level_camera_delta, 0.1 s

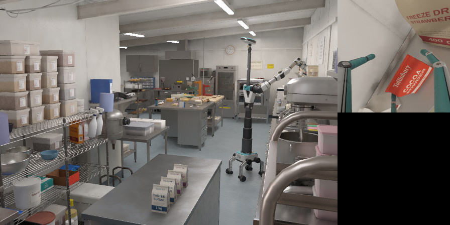R 2183 190 4849, 77 57 -28, -54 82 19, 162, tips 0 -70 200, 83 48 200, -84 48 200. Base. Camera 1199, 0 16 99, 100 0 0

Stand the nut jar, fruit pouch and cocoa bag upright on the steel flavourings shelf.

R500500500500500500513t500478500i500500500m500500500 B500500500
